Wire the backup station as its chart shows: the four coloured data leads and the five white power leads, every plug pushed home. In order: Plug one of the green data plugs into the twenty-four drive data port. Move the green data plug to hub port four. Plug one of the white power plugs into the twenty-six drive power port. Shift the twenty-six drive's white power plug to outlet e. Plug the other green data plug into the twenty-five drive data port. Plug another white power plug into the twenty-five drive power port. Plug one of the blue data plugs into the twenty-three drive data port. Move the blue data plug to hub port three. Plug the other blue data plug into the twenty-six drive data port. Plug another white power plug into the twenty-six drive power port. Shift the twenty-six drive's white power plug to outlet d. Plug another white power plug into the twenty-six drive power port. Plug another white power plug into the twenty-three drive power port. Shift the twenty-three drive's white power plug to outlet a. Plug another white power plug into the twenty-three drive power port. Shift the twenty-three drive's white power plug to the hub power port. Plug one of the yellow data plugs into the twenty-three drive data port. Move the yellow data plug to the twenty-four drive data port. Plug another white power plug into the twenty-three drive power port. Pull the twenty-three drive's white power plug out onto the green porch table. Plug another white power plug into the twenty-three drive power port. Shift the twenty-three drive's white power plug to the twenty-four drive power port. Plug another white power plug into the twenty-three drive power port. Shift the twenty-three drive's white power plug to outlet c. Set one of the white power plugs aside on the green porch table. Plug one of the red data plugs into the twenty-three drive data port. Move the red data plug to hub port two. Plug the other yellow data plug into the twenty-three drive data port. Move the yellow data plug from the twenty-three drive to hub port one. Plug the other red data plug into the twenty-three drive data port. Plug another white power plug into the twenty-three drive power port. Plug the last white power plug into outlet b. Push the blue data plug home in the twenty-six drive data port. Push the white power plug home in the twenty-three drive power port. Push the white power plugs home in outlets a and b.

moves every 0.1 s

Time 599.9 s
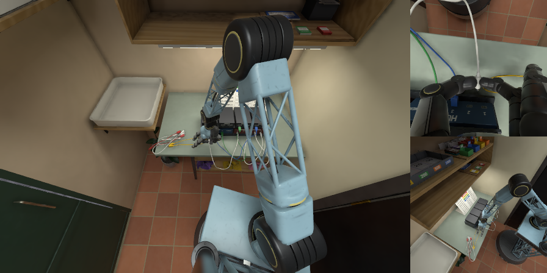C557 R505712380500600500400500496003t500485657i530607671m500511660r470603672e526540334

hold
Rt500517489i500507495m500472480r500509495
Ri500507495r500518489
Rr500517489
Ri500507495r500517487
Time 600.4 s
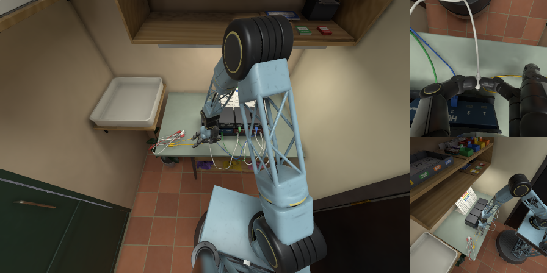C557 R505712380500600500400500496003t500485657i530605672m500511660r470614666e526540334

Rr500512490
hold
Ri500507495
Ri500507495
hold
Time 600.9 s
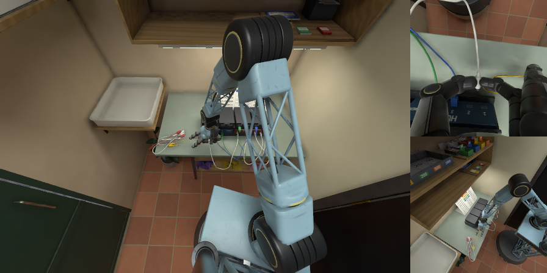C557 R505712380500600500400500496003t500485657i530609670m500511660r470626656e526540334

hold
R504488500501501501500
R508474501501502502500
R513461502501503504500
R515457505501504505500
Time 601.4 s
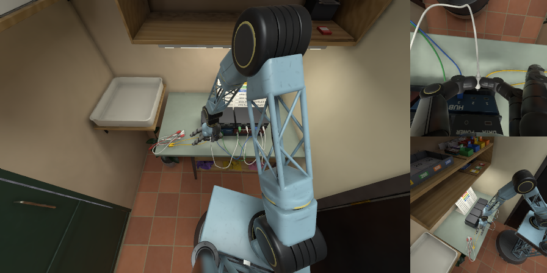C557 R508703380498600501400498499003t500485657i530611668m500511660r470626656e533533330

R513466514501504505500
R510480521500504505500
R506498525
R502509522
R500509512
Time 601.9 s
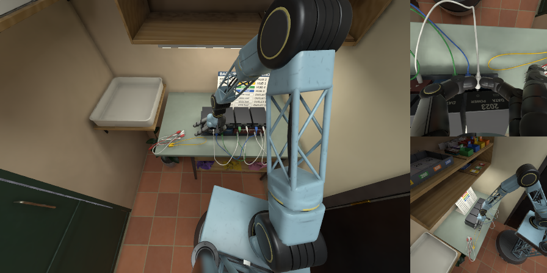C557 R512695388491600502400491504003t500485657i530611668m500511660r470626656e543531329

hold
hold
hold
hold
R500503508498499500500
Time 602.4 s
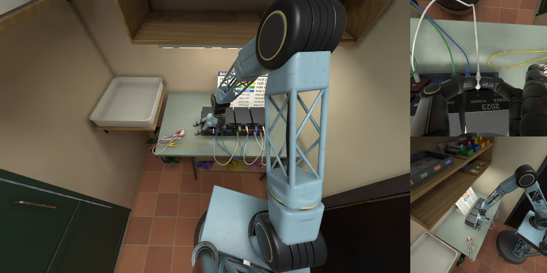C557 R512696390491600502400491504003t500485657i530611668m500511660r470626656e543532330

R500505514497499501500e500512512
R500505513e500510510
R500502505499500500500e500504504
hold
hold
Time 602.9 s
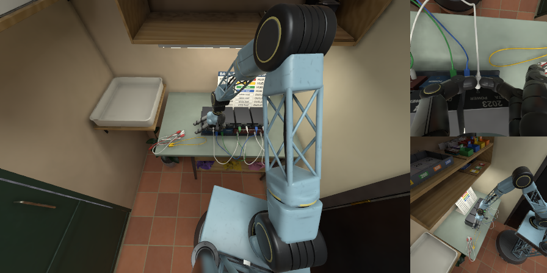C557 R512698395491600499400491503003t500485657i530611668m500511660r470626656e543535334

R500500500
hold
hold
hold
hold
hold
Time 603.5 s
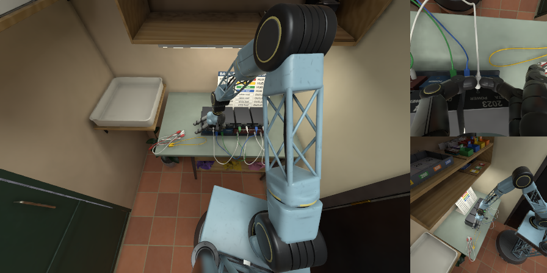C557 R512698394491600499400491503003t500485657i530611668m500511660r470626656e543535334

R500500501497499500500
R500500503495499500500
R500500505
R499500505
R499499505
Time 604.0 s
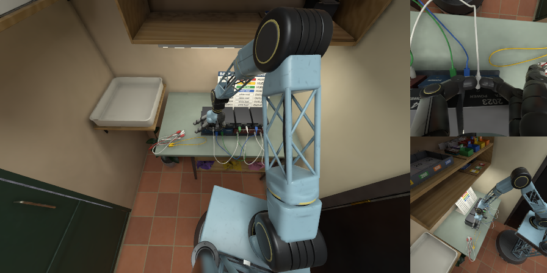C557 R512698396491599494400491502003t500485657i530611668m500511660r470626656e544537336

R500500506
R500501506
R500501507
R500501508
R500501509
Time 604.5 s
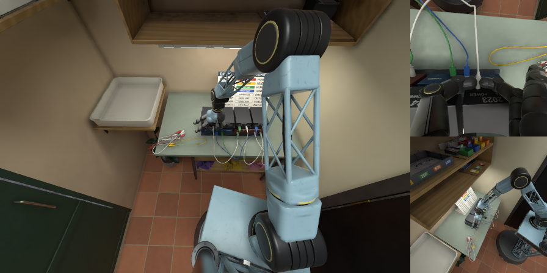C557 R512698398491599494400491502003t500485657i530611668m500511660r470626656e544538337

R500500510
R500501509
hold
hold
R500501507
R500501504
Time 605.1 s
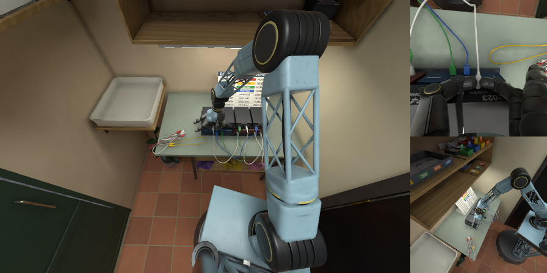C557 R512698399491599494400491503003t500485657i530611668m500511660r470626656e544538338

R500501502
R500501501
hold
hold
Rt500511493i500505497m500480488
R500501501t500503499i500501499m500495498
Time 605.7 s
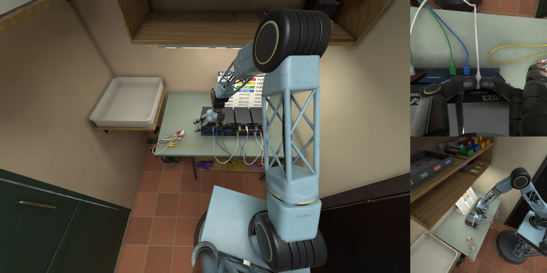C557 R512698398491599495400491502003t500485657i530612668m500511660r470626656e544538337

Rt500499500i500499500m500499500
Ri500497502m500501500
R500501501t500499500i500499501
Rt500499500m500501500
Rt500496500m500503500
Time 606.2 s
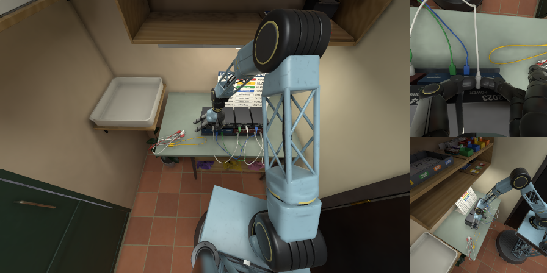C557 R512698398491599494400491503007t500483657i530611668m500513660r470626656e544538337

Rt500491501i500505496m500509500
Rt500489500i500509493m500511499r500499501
Rt500490501i500510492m500507500
Rt500493500i500509493m500502500
hold
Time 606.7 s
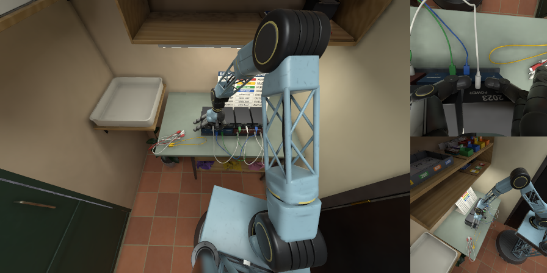C557 R512698398491599494400491503027t500472658i530621660m500523660r470625657e544538337

Ri500503497
Ri500502498
R500499500t500501501i500503497
R501497499t500502501i500504496
R501493498t500503501
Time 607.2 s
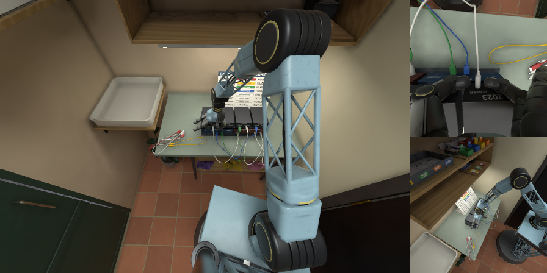C557 R512697398491599494400491503027t500471658i530622660m500522660r470625657e544537337

R501488497t500503500i500504496
R501482497t500504500i500503497
R502477496
R503476496
R502484496i500503497
